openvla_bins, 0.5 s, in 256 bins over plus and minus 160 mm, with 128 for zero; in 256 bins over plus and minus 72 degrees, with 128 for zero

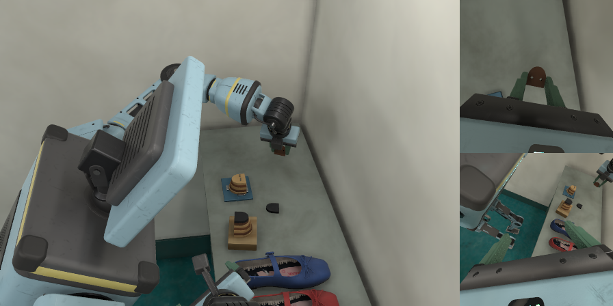R -44 255 831, -25 3 97, 76 -61 22, 110. L 162 -12 1417, 12 47 87, 95 20 -24, 35. Base. Camera 1800, 0 -75 -66

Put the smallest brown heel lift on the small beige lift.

128 128 128 128 128 128 255 93 142 112 128 76 82 59 128 128 128
